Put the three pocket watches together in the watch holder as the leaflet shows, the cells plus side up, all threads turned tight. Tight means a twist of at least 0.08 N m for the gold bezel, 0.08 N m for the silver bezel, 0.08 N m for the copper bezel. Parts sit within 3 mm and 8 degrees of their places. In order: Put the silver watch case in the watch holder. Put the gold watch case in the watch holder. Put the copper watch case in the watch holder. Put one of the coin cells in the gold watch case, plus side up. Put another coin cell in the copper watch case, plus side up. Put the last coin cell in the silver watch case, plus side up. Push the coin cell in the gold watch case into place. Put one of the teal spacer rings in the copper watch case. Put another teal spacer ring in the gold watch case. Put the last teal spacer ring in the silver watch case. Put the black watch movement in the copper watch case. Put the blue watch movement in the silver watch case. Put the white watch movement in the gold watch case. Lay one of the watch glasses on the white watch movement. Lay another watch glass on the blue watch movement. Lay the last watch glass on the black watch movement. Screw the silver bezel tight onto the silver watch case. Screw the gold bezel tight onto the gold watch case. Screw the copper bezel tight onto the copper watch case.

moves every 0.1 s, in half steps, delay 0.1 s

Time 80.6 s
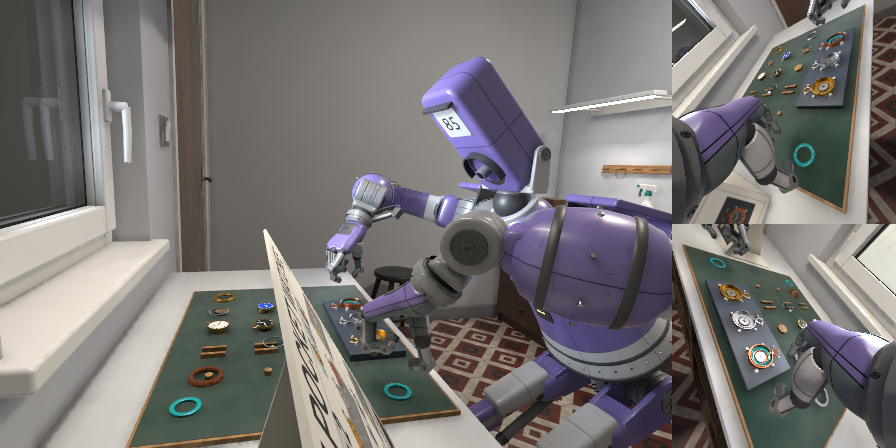C509 R506569471500600500430500428028t516517607i516577608m506543574r490540566e544527563 L522574378500600499588500453029t516483607i516423607m506456574r490460566e607533328

R480488582500538500500 L507518506502458501500
R482490576500540500500 L501510502502476501500
R485494566502538501500
R487496550502530501500
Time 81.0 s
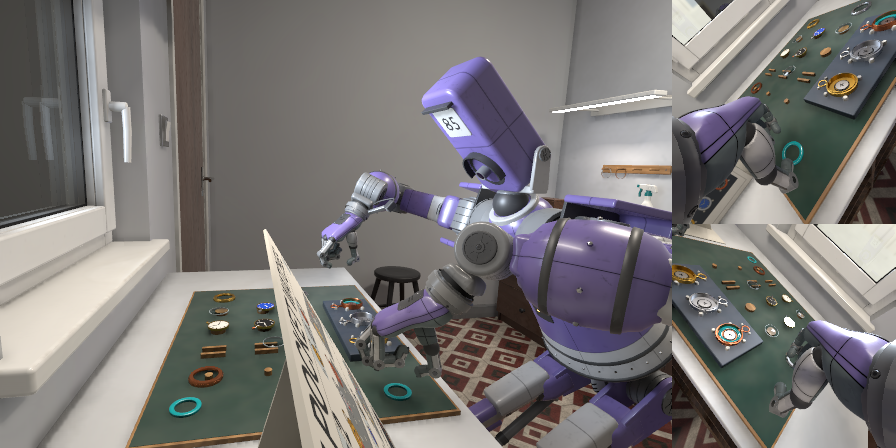C509 R503567486500600499415500447028t516517607i516577608m506543574r490540566e552529569 L523578379500600500597500477029t516483607i516423607m506456574r490460566e607533328

R490498535502522501500
R494500519
R498500508500504500500
hold
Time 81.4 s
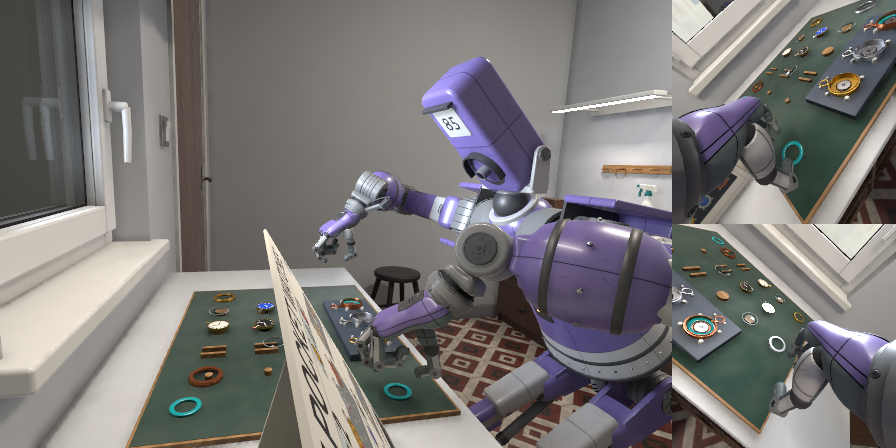C509 R501566494500600500407500462028t516517607i516577608m506543574r490540566e556530571 L523578379500600501597500478029t516483607i516423607m506456574r490460566e607533328

R501500498
L500504500
L502520501498500499500
L501534502
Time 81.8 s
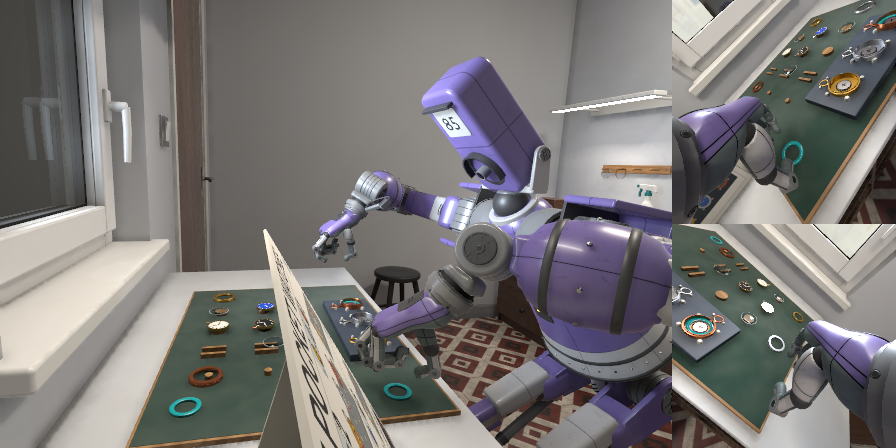C509 R501566494500600500407500462028t516517607i516577608m506543574r490540566e556530571 L523578379500600500597500478029t516483607i516423607m506456574r490460566e607533328

L499534502
L500526500
L500514500
hold
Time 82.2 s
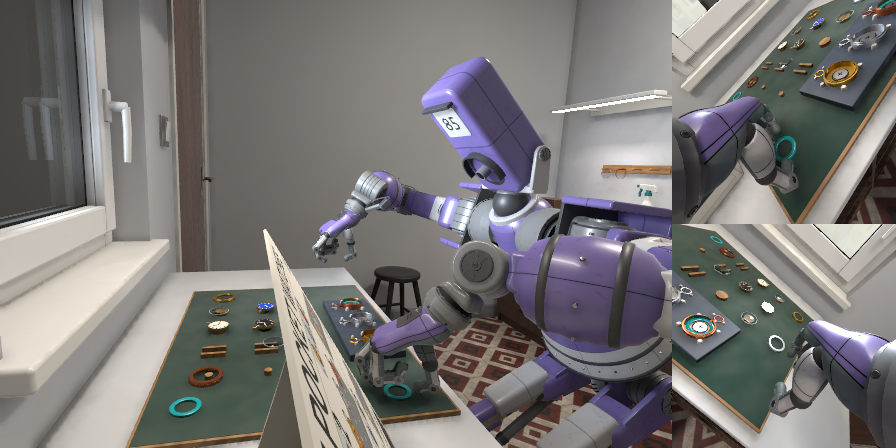C509 R501566494500600500407500462028t516517607i516577608m506543574r490540566e556530571 L523584379500600500597500478029t516483607i516423607m506456574r490460566e607535328

hold
Lt500498499i500503500
Lt501495499i501505500
Lt501495500
Li501505500
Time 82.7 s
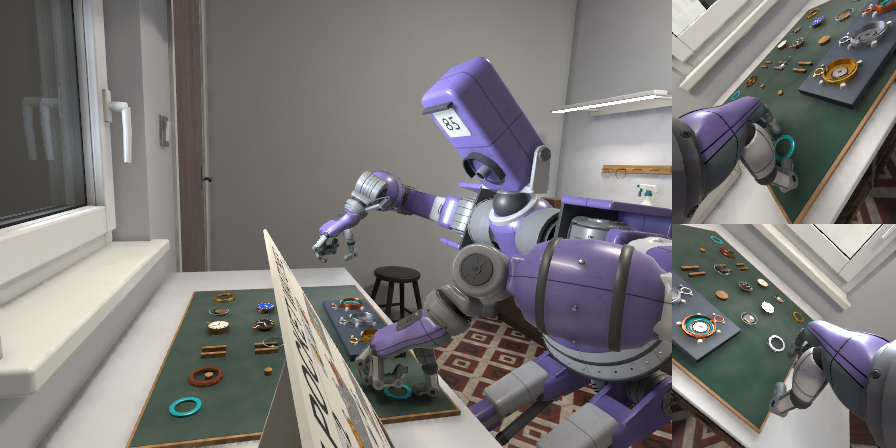C509 R501566494500600500407500462028t516517607i516577608m506543574r490540566e556530571 L523585379500600500597500478025t516481606i516425607m506456574r490460566e607535328

Lt500498500i500505500
Li500505500
Lt500502500i500501500
Lt500499499i500502499m500500498r500500499
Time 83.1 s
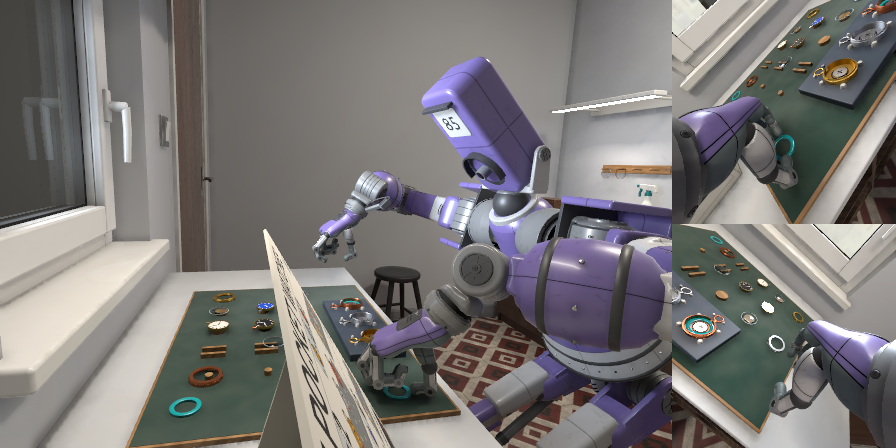C509 R501566494500600500407500462028t516517607i516577608m506543574r490540566e556530571 L523585379500600500597500478021t517479607i517430608m506456574r490460566e607535328

Lt500495499i501504498m500500497r500500497
Li501505498m500500497
Lt500494498i501508497m500500497r500500497
L500502500t500494498m500500497r500500497
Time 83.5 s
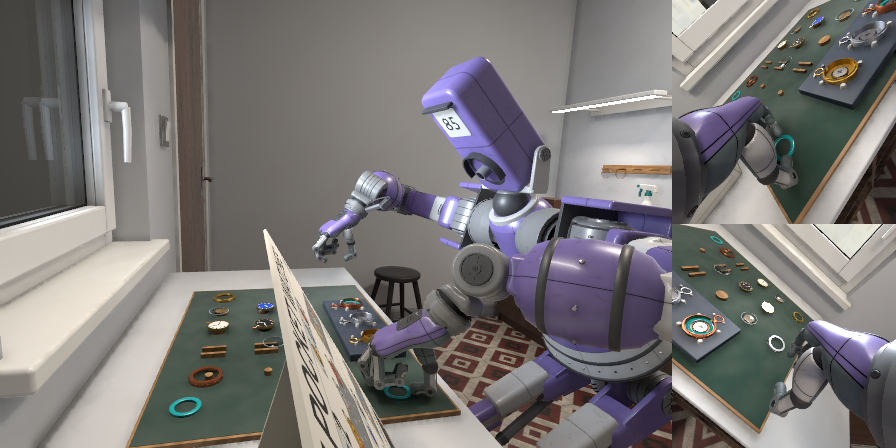C509 R501566494500600500407500462028t516517607i516577608m506543574r490540566e556530571 L523585379500600500597500478021t517479607i517430608m506456572r490460564e607535328

Lm500500497
Li501508498m500500497r500500497
hold
Lm500500497r500499497
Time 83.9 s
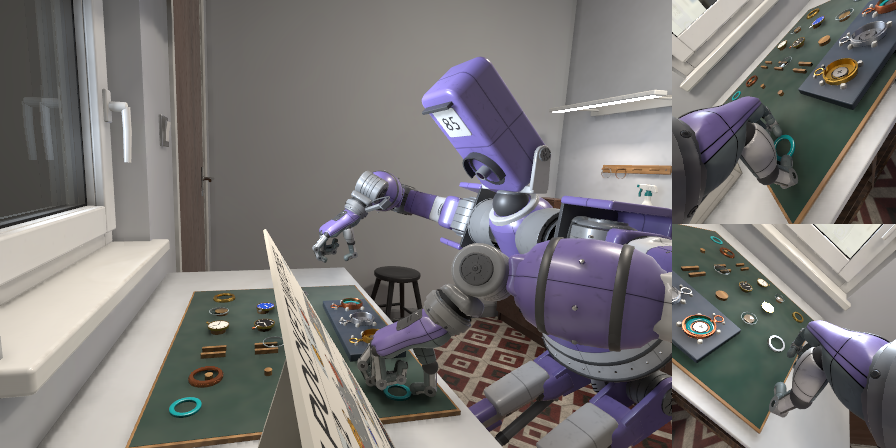C509 R501566494500600500407500462028t516517607i516577608m506543574r490540566e556530571 L523585379500600500597500478021t517479607i517430608m506456568r490460560e607535328

hold
L500500500m500500497r500499498
L500492500
L501482504
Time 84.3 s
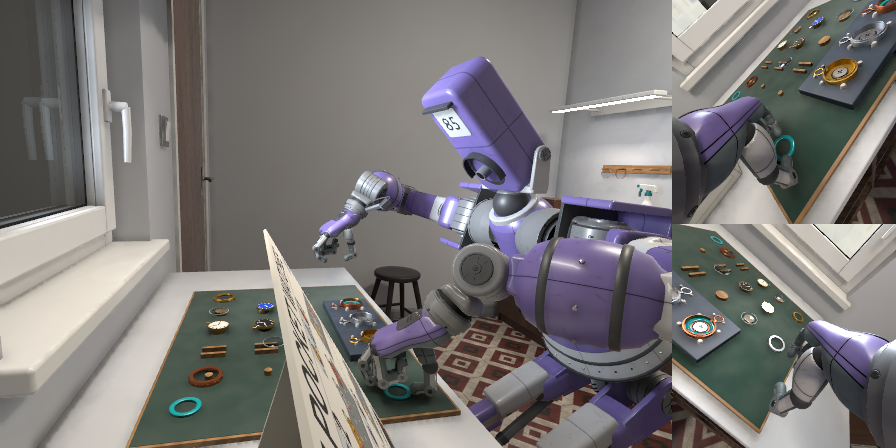C509 R501566494500600500407500462028t516517607i516577608m506543574r490540566e556530571 L523585379500600500597500478021t517479607i517430608m506456564r490459557e607535328

L497468524500504500500m500499499r500499499e481484501
L494460548500510500500e462476503
L490458572500518500500
L489466588500526500500
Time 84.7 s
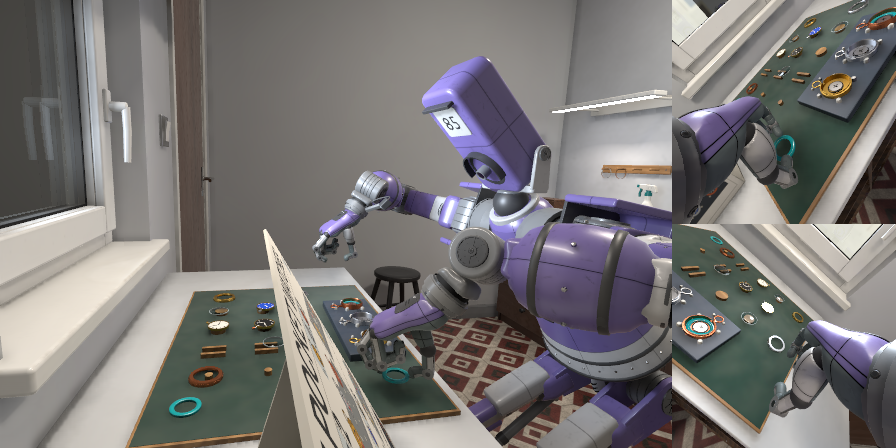C509 R501566494500600500407500462028t516517607i516577608m506543574r490540566e556530571 L523579384500600500597500475021t517479607i517430608m506455563r490458556e603532329

L488474599500534500500
L488486599500534500500e416474524
L488498590502528499500
L491508574502522501500
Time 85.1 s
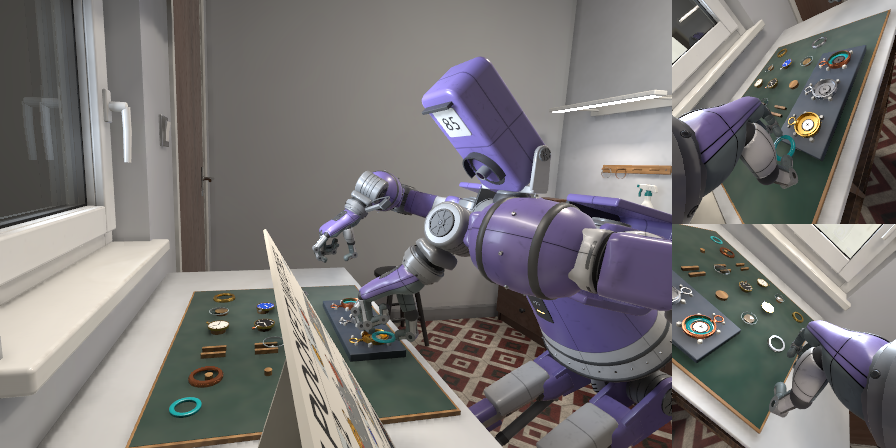C509 R501566494500600500407500462028t516517607i516577608m506543574r490540566e556531571 L520574406500600499588500452021t517479607i517430608m506455563r490458556e583526334

L494516548502514501500
L497520524
L500516508
hold
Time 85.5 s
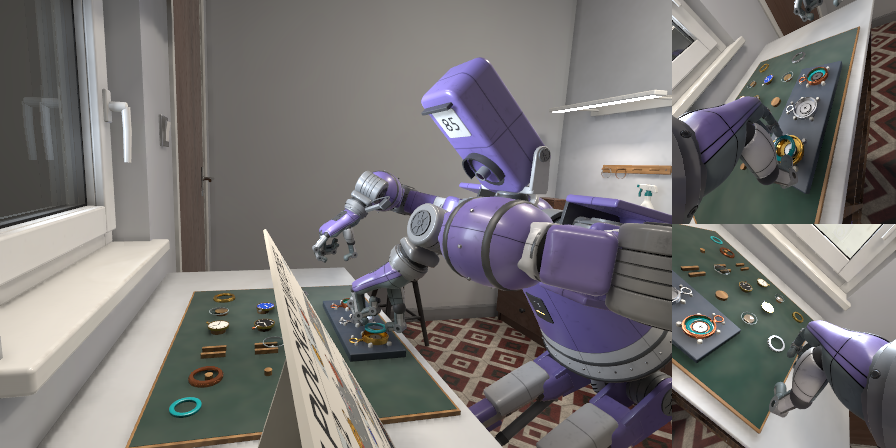C509 R501566494500600500407500462028t516517607i516577608m506543574r490540566e556531571 L519576415500600500584500445021t517479607i517430608m506455563r490458556e577527336

L500500500
hold
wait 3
L499500498
hold
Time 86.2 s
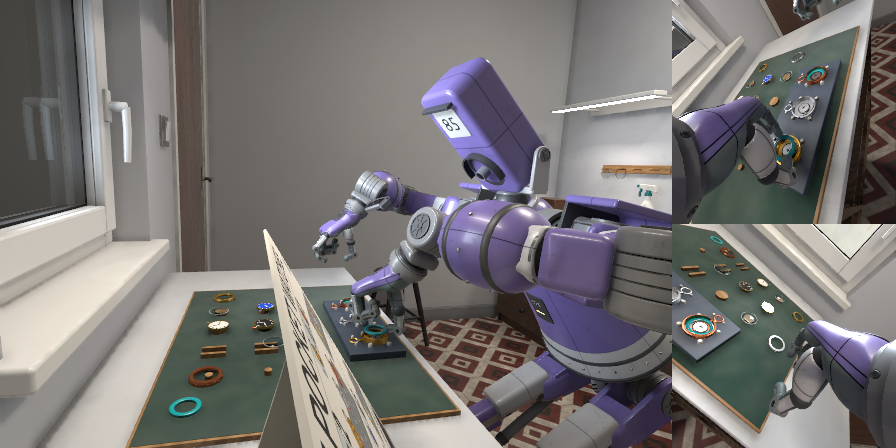C509 R501566494500600500407500462028t516517607i516577608m506543574r490540566e556531571 L519577415500600500584500445021t517479607i517430608m506455563r490458556e577527336

hold
hold
L499504502
L499506502
L501508502
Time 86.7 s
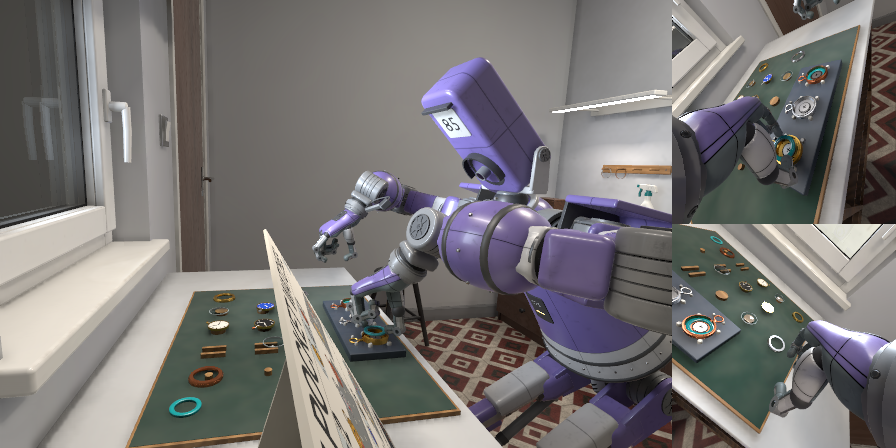C509 R501566494500600500407500462028t516517607i516577608m506543574r490540566e556531571 L518577415500600500584500445021t517479607i517430608m506455563r490458556e577527336

L502506501t500495498i501506497r500499500
L500504500t500498499i500502499r500499500
Lt500501500i500499500r500501500
Lt500502500i500499500r500501500
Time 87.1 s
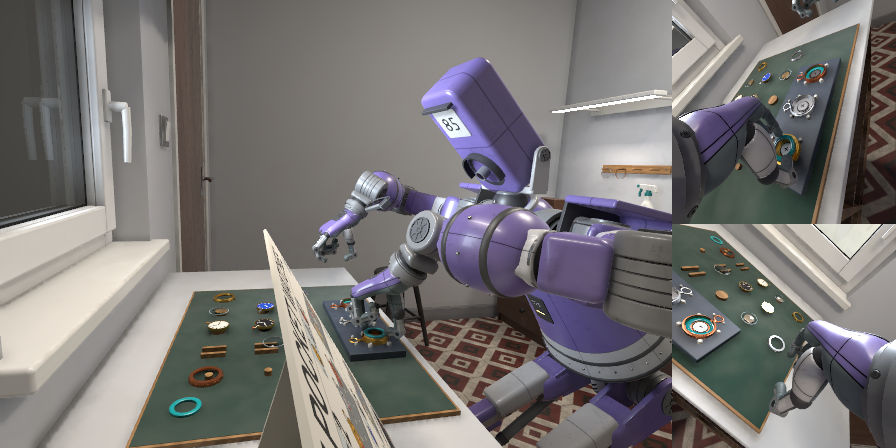C509 R501566494500600500407500462028t516517607i516577608m506543574r490540566e556531571 L519578415500600500584500445021t517478607i517429608m506455563r490457556e577528336

Lt500503500i500498500
Lt499504500i499494500m500501504r500501503
Lt499502500m500500506r500501505
Li500497500m500500506r500502506
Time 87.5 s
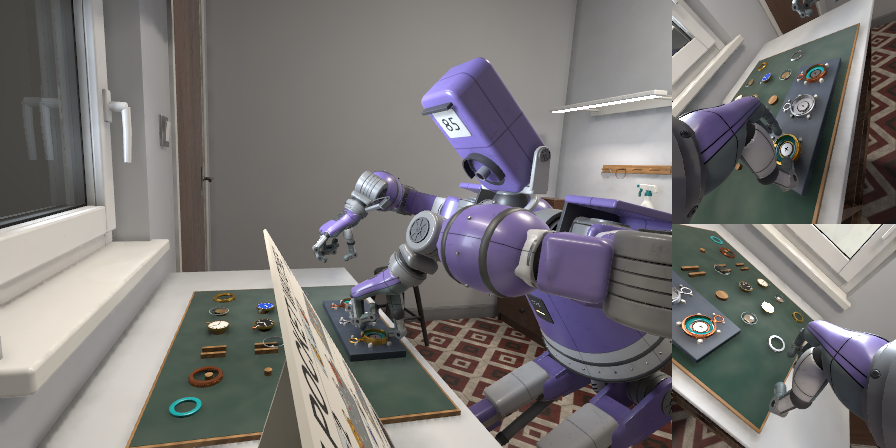C509 R501566494500600500407500462028t516517607i516577608m506543574r490540566e556531571 L519578415500600500584500445027t516483607i516424608m506456566r490459559e577528336

Li500500499m500500506r500501506
Lm500501505r500500505
Lm500501504r500500503
hold
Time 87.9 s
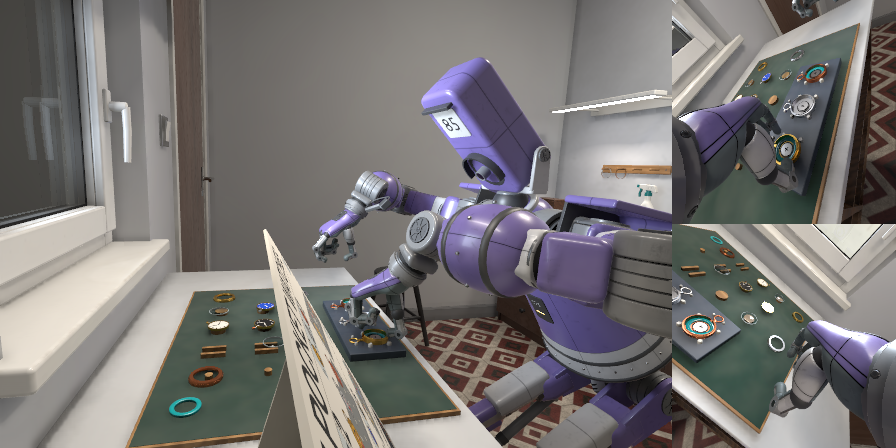C509 R501566494500600500407500462028t516517607i516577608m506543574r490540566e556531571 L519578415500600500584500445027t516482607i516424607m506456573r490460565e577528336

hold
L490480493500498500500
L474460482500494500500t500501500i500498500
L450458465500484500500
L427470450500472500500e490482507
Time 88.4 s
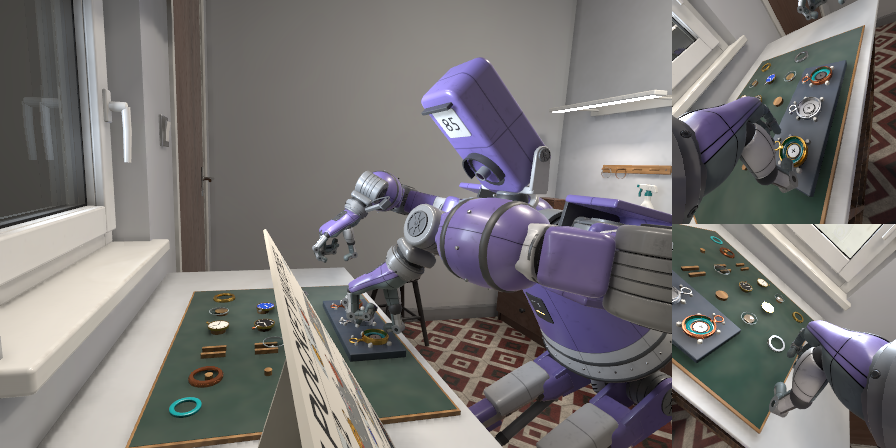C509 R501566494500600500407500462028t516517607i516577608m506543574r490540566e556531571 L516575413500600500585500447027t516483607i516424607m506457574r490460566e577527336

L413480439498460499500
L412488439498456499500
L412494439500454500500
L410498438499452502500e467494520
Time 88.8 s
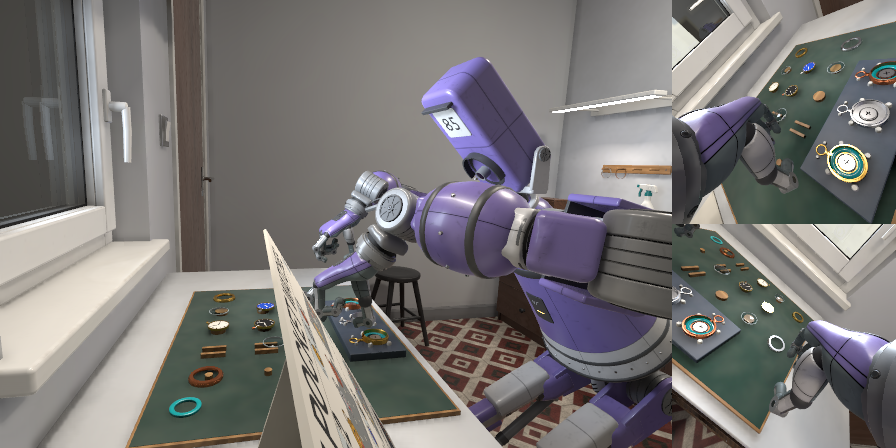C509 R501566494500600500407500462028t516517607i516577608m506543574r490540566e556530571 L498570400501600500596499473029t516483607i516422607m506457574r490460566e572524339

L410502438499452502500e461492526
L410504438499452502500e458492530
L410508436498452501500
L412510437498454501500
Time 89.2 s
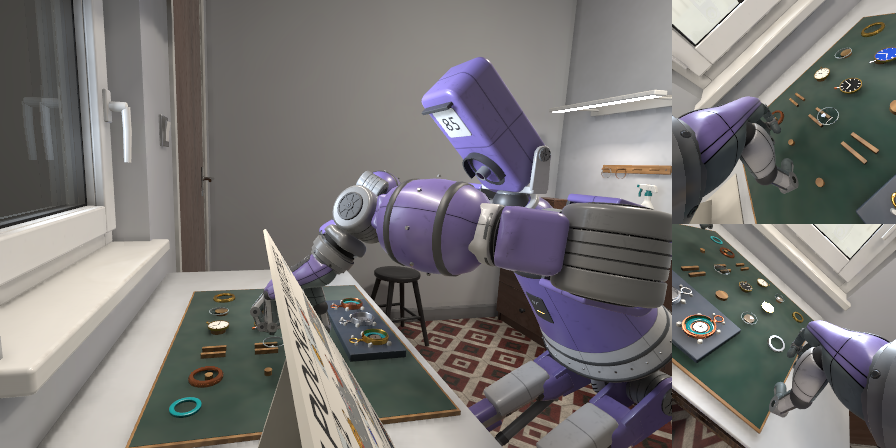C509 R501566494500600500407500462028t516517607i516577608m506543574r490540566e556530571 L481570389501600501600499503029t516483607i516422607m506457574r490460566e566523343

L410514438499452502500
L412516439499452502500
L415520442498452501500
L425526449498456501500e441512566
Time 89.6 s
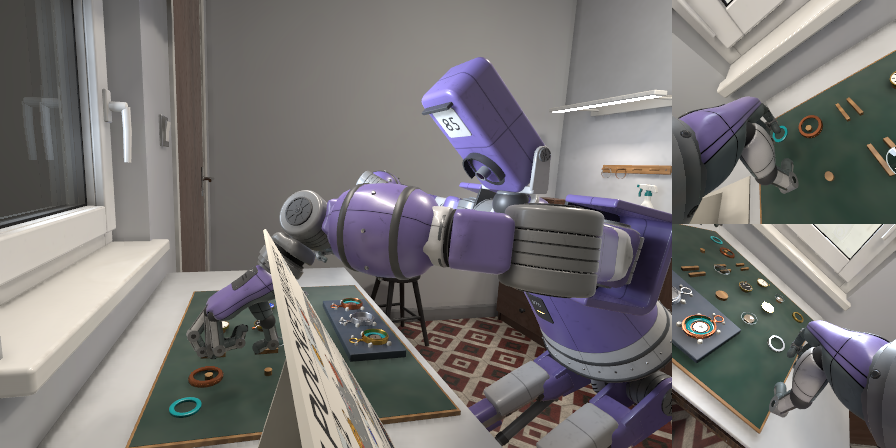C509 R501566494500600500407500462028t516517607i516577608m506543574r490540566e556530571 L461572375501600501592499539029t516483607i516422607m506457574r490460566e552525356

Re502494501 L443528460498464501500e452514559
L464526475498474501500e469516543
L482518489499486502500e485508523
Le496502507
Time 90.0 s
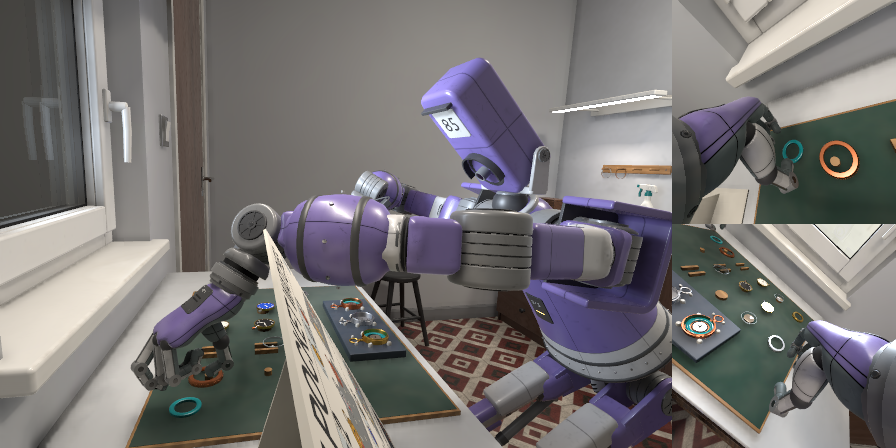C509 R501566494500600500407500462028t516517607i516577608m506543574r490540566e556530571 L451578368501600500580499559029t516483607i516422607m506457574r490460566e544528365

hold
hold
L500518500
L500536500
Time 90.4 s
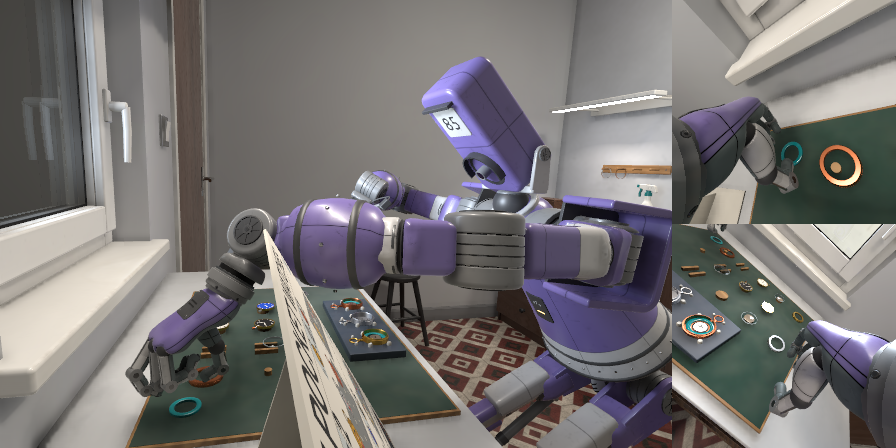C509 R501566494500600500407500462028t516517607i516577608m506543574r490540566e556529571 L450578368500600500580499560029t516483607i516422607m506457574r490460566e544528365

L500538500
L499526502
L499512502
hold
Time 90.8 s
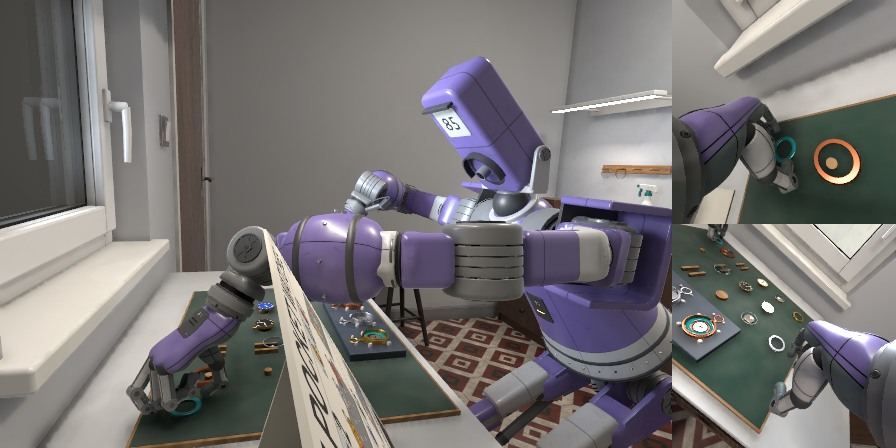C509 R501566494500600500407500462028t516517607i516577608m506543574r490540566e556529571 L450584368500600500580500560029t516483607i516422607m506457574r490460566e544531365

L500500500
Lt501496499i500503500
Lt501494499i500505500
L500502500
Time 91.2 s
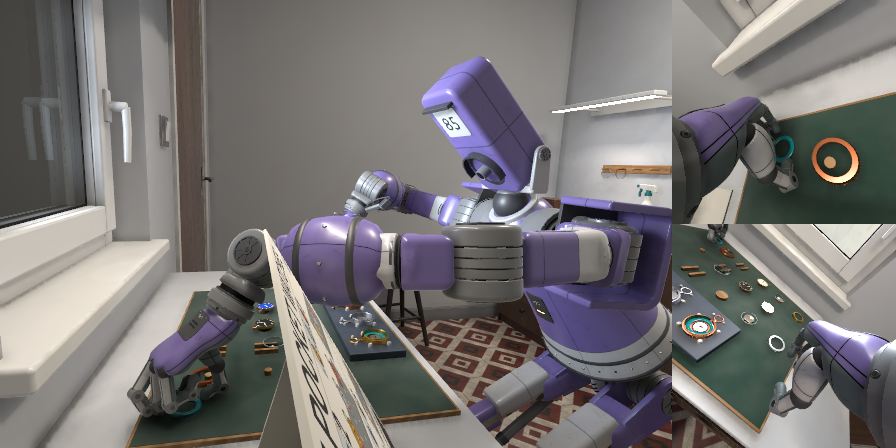C509 R501566494500600500407500462028t516517607i516577608m506543574r490540566e556529571 L450585368500600500580500560026t516481606i516424607m506457574r490460566e544531365

Li500505500
Li500505500
Lt500502500i500500501
Lt500501500i500501499
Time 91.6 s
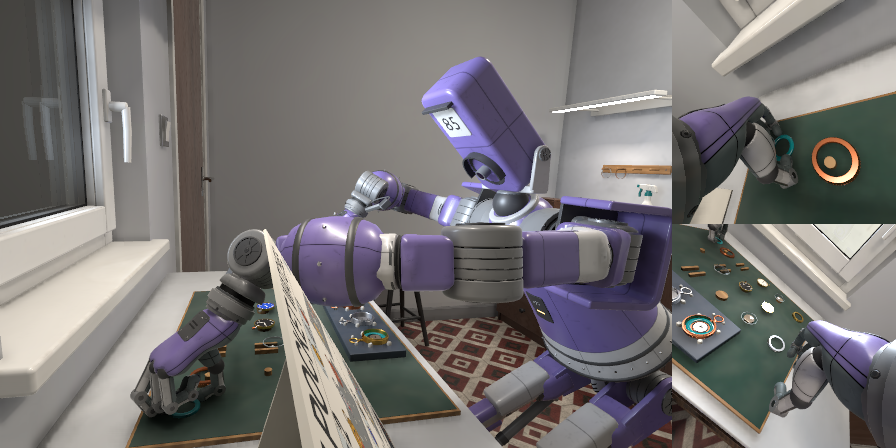C509 R501566494500600500407500462028t516517607i516577608m506543574r490540566e556529571 L450585368500600500580500560021t517479606i517429608m506457574r490460566e544531365

Lt500499500i501503499m500500497r500499498
Lt500496499i501505498r500500497
Lt500495499i501505499m500500497r500500497
Lt500494498i500506498m500500497r500500497
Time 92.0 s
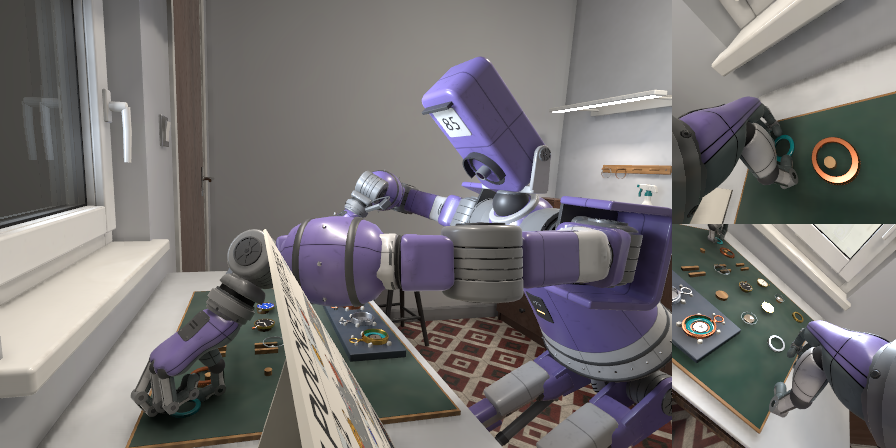C509 R501566494500600500407500462028t516517607i516577608m506543574r490540566e556529571 L450585368500600500580500560021t517479606i517430607m506457571r490460563e544531365

Li501507498m500500497r500500497
Lt500494498m500500497r500500497
Lm500500497r500499497
hold
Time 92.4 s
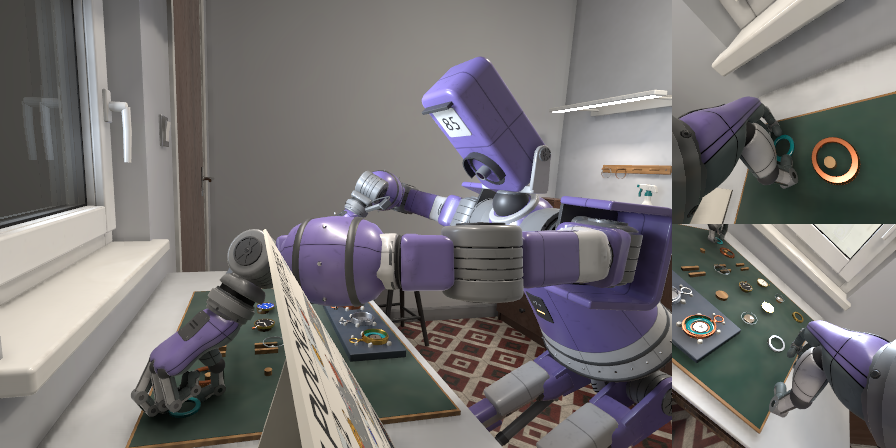C509 R501566494500600500407500462028t516517607i516577608m506543574r490540566e556529571 L450585368500600500580500560020t517478607i517429607m506457568r490459560e544531365

L500498500m500500497r500499498
L502488501
L507476506m500499498r500499498
L526464526498504499500
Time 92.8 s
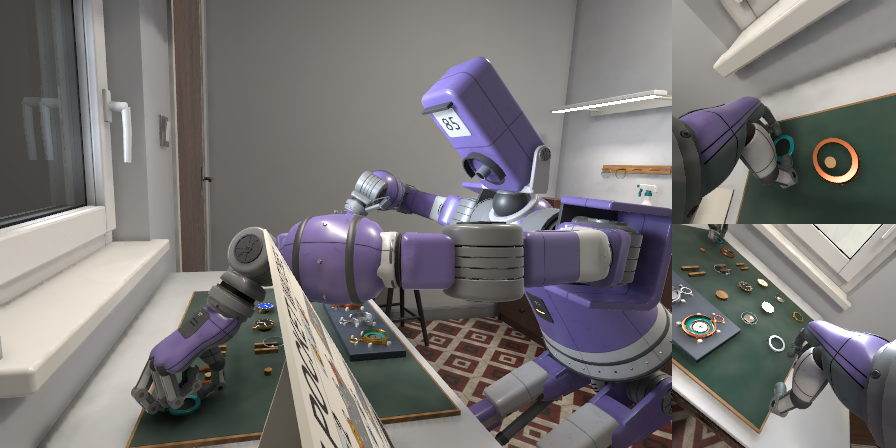C509 R501566494500600500407500462028t516517607i516577608m506543574r490540566e556529571 L451584368500600500580500560020t517478607i517429608m506457564r490458557e544531365

L546456549498512499500
L564460566500520500500e538464457
L575466578502526501500e537466459
L582476584501530498500
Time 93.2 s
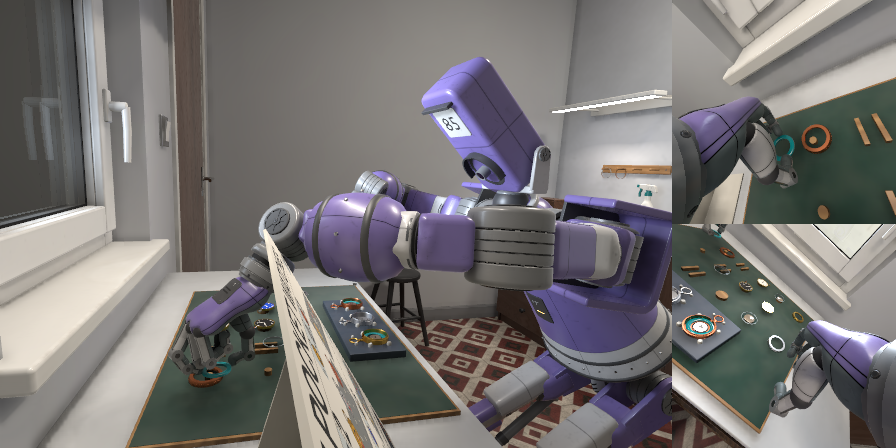C509 R501566494500600500407500462028t516517607i516577608m506543574r490540566e556530571 L463575381500600499587501549021t517478607i517429608m506456564r490457556e551523357

L580480584501530498500
L579484585501530498500
L579486585501530498500e517486484
L581490586502530499500e515486490
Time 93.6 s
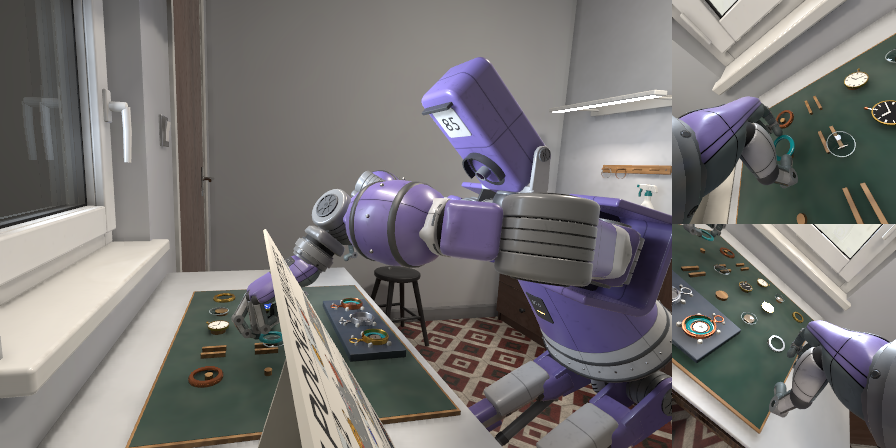C509 R501566494500600500407500462028t516517607i516577608m506543574r490540566e556530571 L479571398499600499596501529021t517478607i517429608m506456564r490457556e557521352

L581494586502530499500e510486495
L581496586501532498500e504488499
L579498585501532498500e495490509
L581504588501532498500e491494510
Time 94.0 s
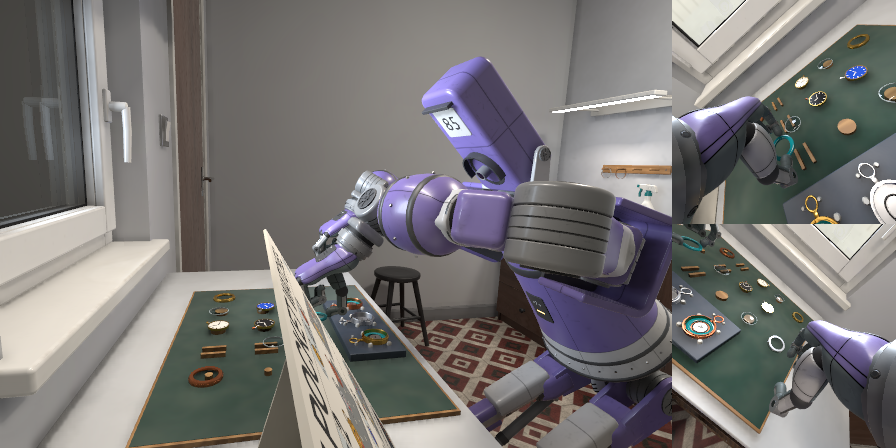C509 R501566494500600500407500462028t516517607i516577608m506543574r490540566e556529571 L494570414499600499599501511021t517478607i517429608m506456564r490457556e558519351

L579508585501530498500e485494516
L575516580501526498500e478494525
L562524566501522498500
L543528546501514498500
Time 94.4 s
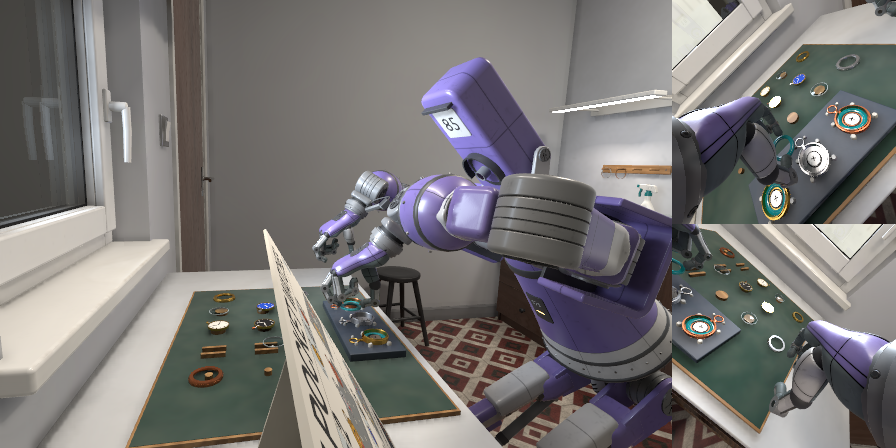C509 R501566494500600500407500462028t516517607i516577608m506543574r490540566e556530571 L510572431500600499600500491021t517478607i517429608m506456564r490457556e555517355

L522528523
L506518508502502501500
hold
L501500498500500500500
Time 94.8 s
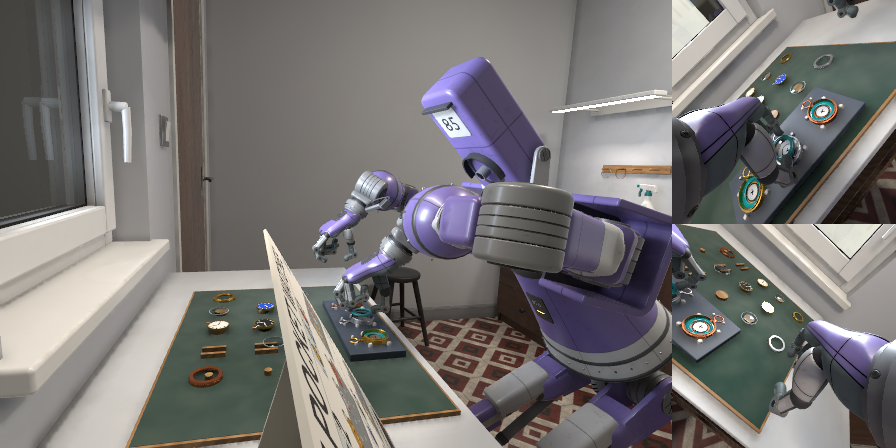C509 R501566494500600500407500462028t516517607i516577608m506543574r490540566e556530571 L514577435500600500599500486021t517478607i517429608m506456564r490457556e552519357

hold
hold
L499502502
L499506502
L500508500
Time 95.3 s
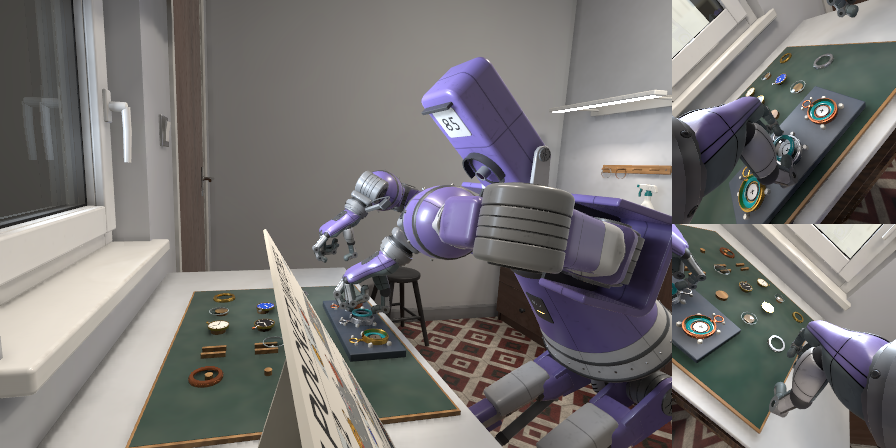C509 R501566494500600500407500462028t516517607i516577608m506543574r490540566e556530571 L514578435500600500599500486021t517478607i517429608m506456564r490457556e551520357

L500506500t500496499i500506498m500499499
L500504500t500498500i500502500m500500499
Lt500501500i500499500m500501500
Lt500502500i500498500m500501501
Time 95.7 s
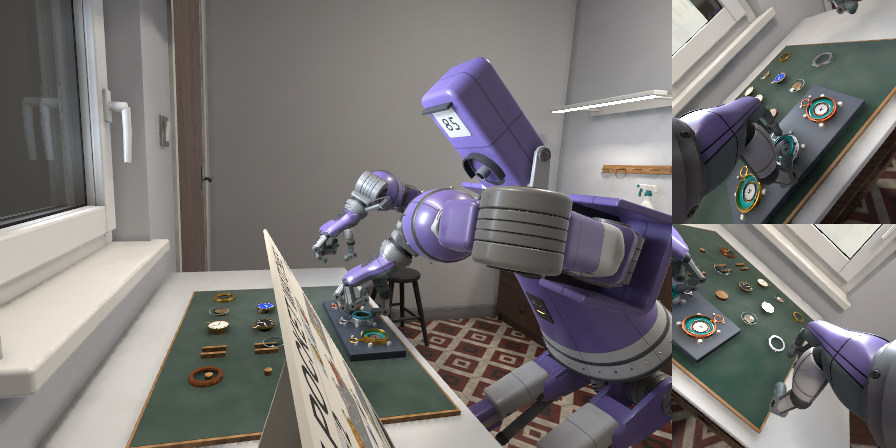C509 R501566494500600500407500462028t516517607i516577608m506543574r490540566e556530571 L514579435500600500599500486021t517478607i517429608m506456563r490457556e551520357

Lt500503500i500497500
Lt500503500i500495500m500500504r500501504
Lm500500506r500501505
Lm500501507r500501505
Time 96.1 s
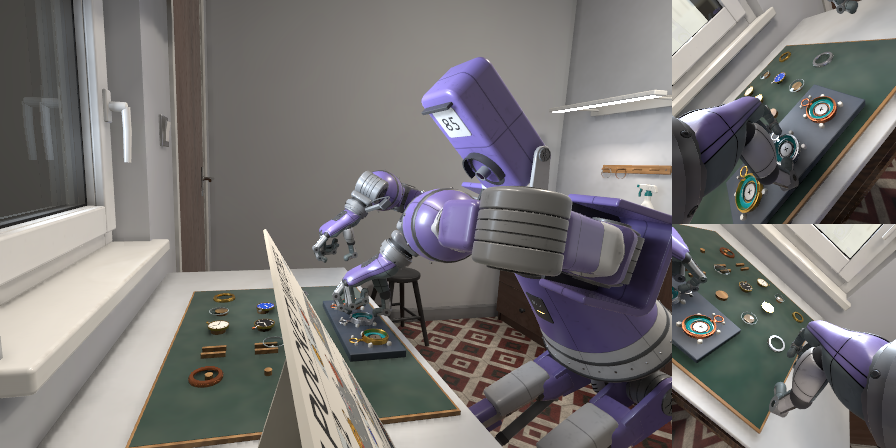C509 R501566494500600500407500462028t516517607i516577608m506543574r490540566e556530571 L514579435500600500599500486026t517482607i517425608m506456566r490458558e551520357

Li499500500m500500506r500501505
Lm500500504r500501505
hold
Lm500500501
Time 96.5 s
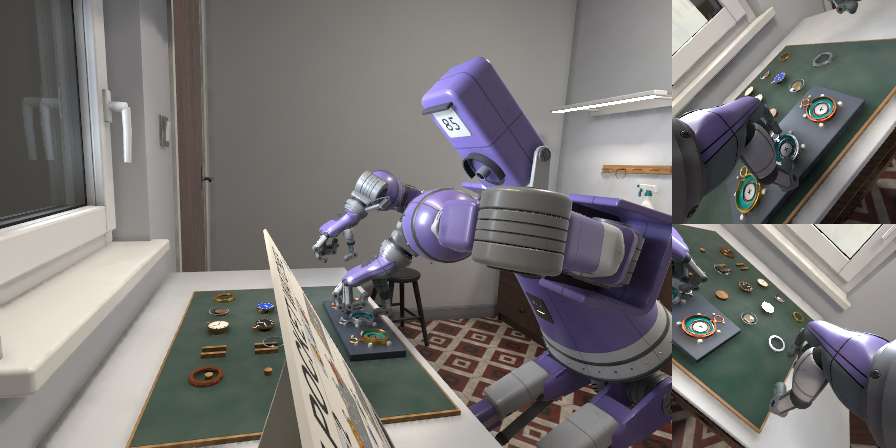C509 R501566494500600500407500462028t516517607i516577608m506543574r490540566e556530571 L514579435500600500599500486027t517482607i516424608m506457573r490460565e551520357

Lm500500501r500500501
L498496499
L488480499
L471462498t499502500i500498500
L441460495500496500500e500478508
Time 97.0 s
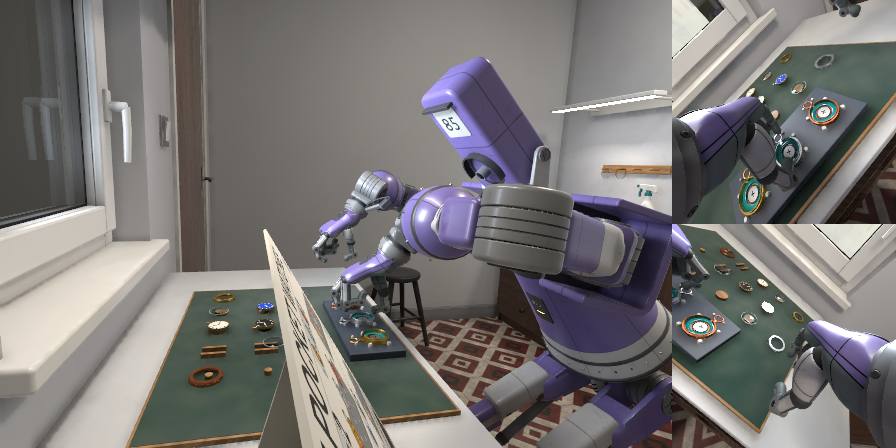C509 R501566494500600500407500462028t516517607i516577608m506543574r490540566e556530571 L511575435500600500599500486027t516483607i516424608m506457574r490460566e552519358

L412472493500492500500e489488518
L396484493500490500500e480498525
L394492492500490500500e474506532
L396504493500490500500e471512535
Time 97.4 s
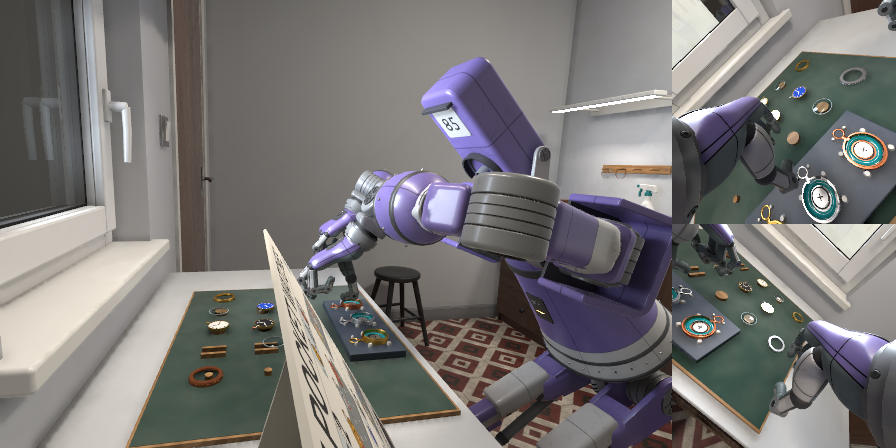C509 R501566494500600500407500462028t516517607i516577608m506543574r490540566e556530571 L494570434501600500600499492029t516484607i516422608m506457574r490460566e549517361

L396508493501488502500e469514543
L398514493501488502500
L407516492499488502500
L431522495499490502500
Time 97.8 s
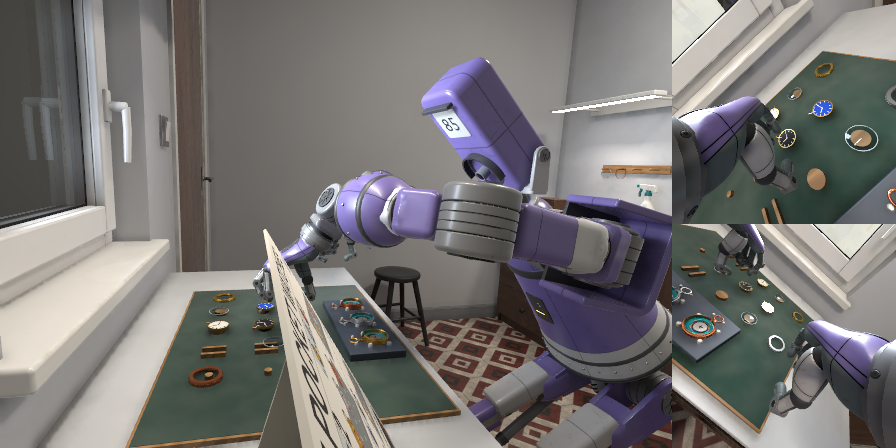C509 R501566494500600500407500462028t516517607i516577608m506543574r490540566e556530571 L474572432501600500600499500029t516484607i516422608m506457574r490460566e543520369

L455524497
L480518498
L494506498499498502500
hold
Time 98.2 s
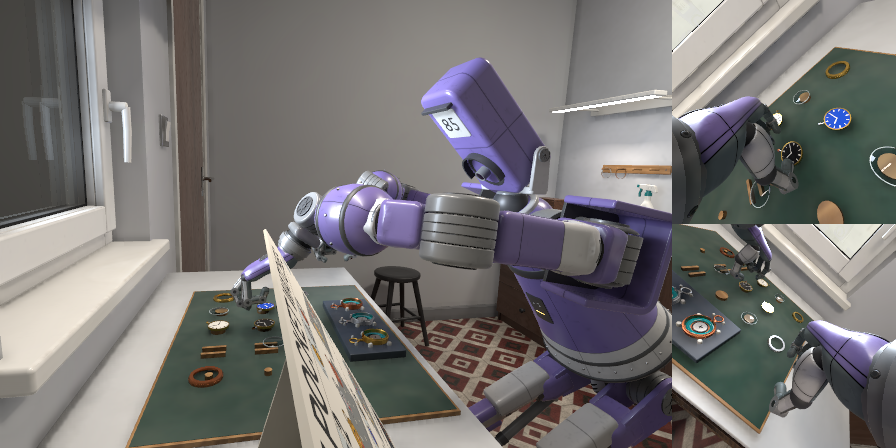C509 R501566494500600500407500462028t516517607i516577608m506543574r490540566e556530571 L465576432500600500600500503029t516484607i516422608m506457574r490460566e540524375

L500500500
L500504500
L500520500
L500534500
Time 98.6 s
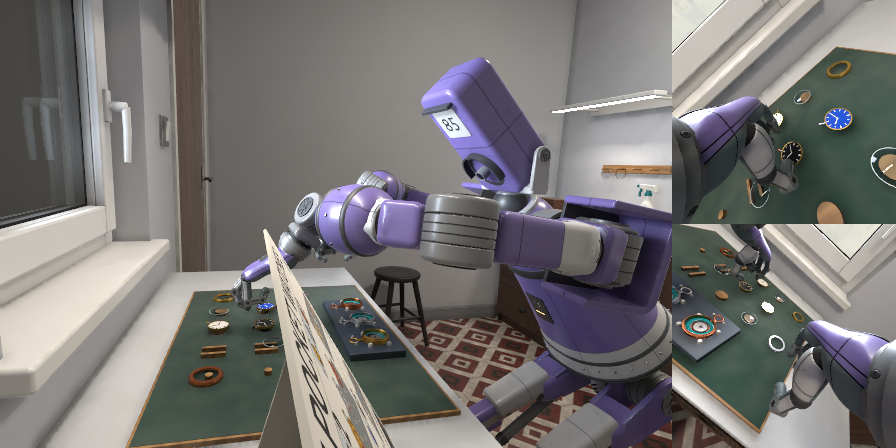C509 R501566494500600500407500462028t516517607i516577608m506543574r490540566e556530571 L465576432500600500600500504029t516484607i516422608m506457574r490460566e540524375

L500536500e498512501
L500524500
L500512500
L500506500
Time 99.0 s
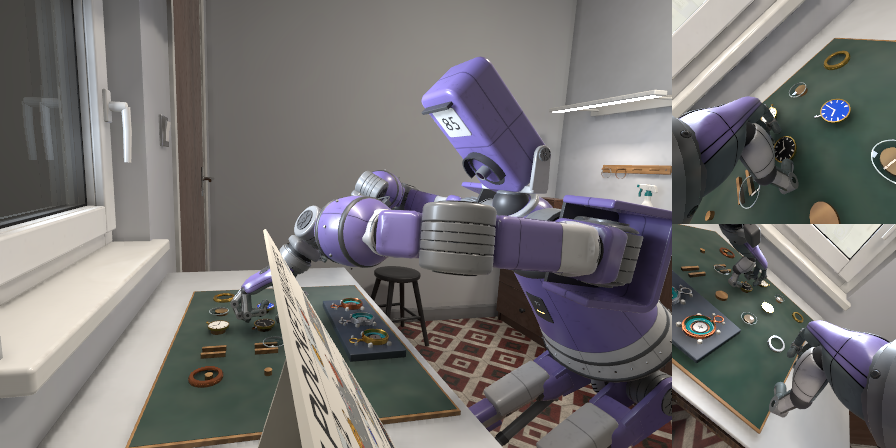C509 R501566494500600500407500462028t516517607i516577608m506543574r490540566e556529571 L465582432500600500600500504029t516484607i516422608m506457574r490460566e539526375

hold
Lt500498500i500503500
Lt501495500i501505500
L500502500i501505500
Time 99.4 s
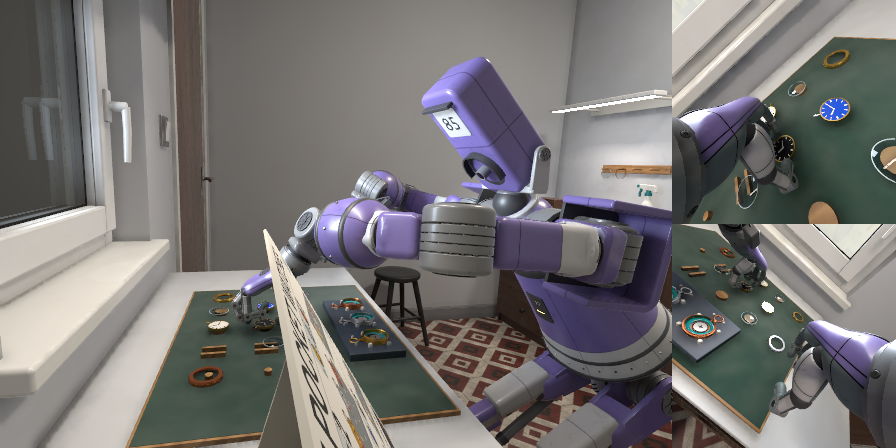C509 R501566494500600500407500462028t516517607i516577608m506543574r490540566e556529571 L465583432500600500600500504028t516483607i516424608m506457574r490460566e539526375

Lt501495500i501505500
Li500505500
Lt500503500i500503500
Lt500499498i500504498m500500499r500500499
